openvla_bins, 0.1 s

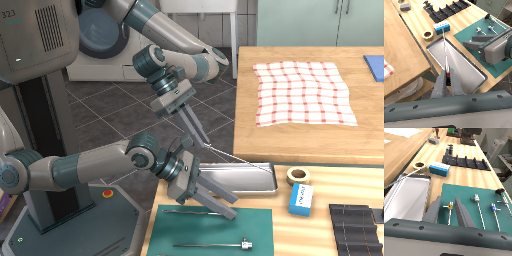R 96 192 1116, 81 54 24, -14 57 -81, 42. L 27 38 1234, 54 83 15, -56 49 -67, 13. Camera 827, -5 -82 -57

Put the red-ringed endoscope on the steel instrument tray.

128 124 124 128 128 128 84 124 133 125 127 119 121 0
